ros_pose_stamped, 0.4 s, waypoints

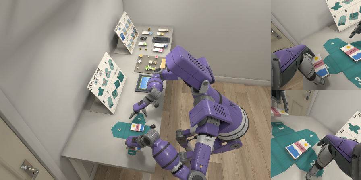R 477 -1 40, 5 11 -99, 98 20 7, 72, tips 15 -13 123, 15 106 124, 6 44 74, -10 41 65. L 488 245 80, -1 -16 -99, -99 14 -1, 58, tips 15 2 124, 15 -99 125, 7 -45 62, -10 -43 56. Base. Camera 398 848 1163, 8 -70 -71, -100 -7 -4
right_pose: {position: {x: 0.4772, y: -0.0006, z: 0.0401}, orientation: {x: -0.628, y: -0.776, z: -0.058, w: 0.013}}
right_gripper: {position: 0.0723}
right_thumb: {thumb_x: 0.0145, thumb_y: -0.0128, thumb_z: 0.1228}
right_index: {index_x: 0.0151, index_y: 0.1055, index_z: 0.1237}
right_middle: {middle_x: 0.0064, middle_y: 0.0436, middle_z: 0.0736}
right_ring: {ring_x: -0.0101, ring_y: 0.0407, ring_z: 0.0654}
left_pose: {position: {x: 0.4875, y: 0.2454, z: 0.0803}, orientation: {x: 0.653, y: -0.753, z: 0.054, w: 0.057}}
left_gripper: {position: 0.0583}
left_thumb: {thumb_x: 0.0153, thumb_y: 0.0017, thumb_z: 0.1245}
left_index: {index_x: 0.0155, index_y: -0.0986, index_z: 0.1254}
left_middle: {middle_x: 0.0065, middle_y: -0.0447, middle_z: 0.0623}
left_ring: {ring_x: -0.0102, ring_y: -0.0435, ring_z: 0.0560}
base: {forward: 0.0000, left: 0.0000, turn_left: 0.000}

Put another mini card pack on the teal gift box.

right_pose: {position: {x: 0.4748, y: -0.0492, z: 0.0368}, orientation: {x: -0.536, y: -0.842, z: -0.035, w: -0.045}}
right_gripper: {position: 0.0721}
right_thumb: {thumb_x: 0.0146, thumb_y: -0.0119, thumb_z: 0.1230}
right_index: {index_x: 0.0151, index_y: 0.1055, index_z: 0.1240}
right_middle: {middle_x: 0.0064, middle_y: 0.0436, middle_z: 0.0737}
right_ring: {ring_x: -0.0102, ring_y: 0.0408, ring_z: 0.0650}
left_pose: {position: {x: 0.4875, y: 0.1938, z: 0.0627}, orientation: {x: 0.656, y: -0.751, z: 0.055, w: 0.057}}
left_gripper: {position: 0.0433}
left_thumb: {thumb_x: 0.0159, thumb_y: -0.0085, thumb_z: 0.1254}
left_index: {index_x: 0.0149, index_y: -0.0891, index_z: 0.1265}
left_ring: {ring_x: -0.0102, ring_y: -0.0435, ring_z: 0.0561}
base: {forward: 0.0001, left: -0.0001, turn_left: 0.000}
